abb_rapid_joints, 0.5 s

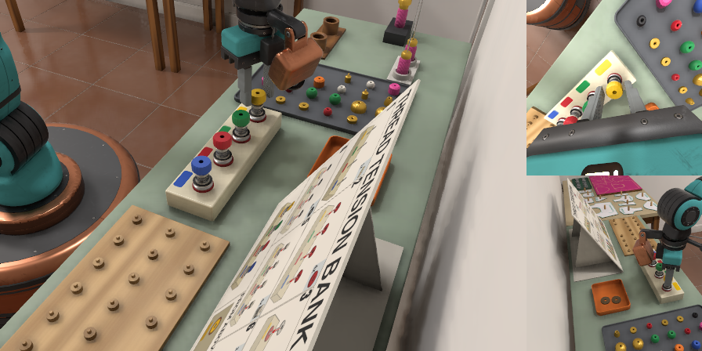R joints -27 2 106 0 73 36, 595 272 84, -1 -1 -100, 15 99 -1, 37. Camera 1079 -226 536, -50 54 -68, 72 70 2
MoveAbsJ [-27.0,1.6,106.0,-0.2,72.6,36.0], vmax, fine, tool0;
g_MoveTo 36.9;

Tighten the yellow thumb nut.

MoveAbsJ [-27.0,1.6,106.1,-0.2,72.3,-32.0], vmax, fine, tool0;
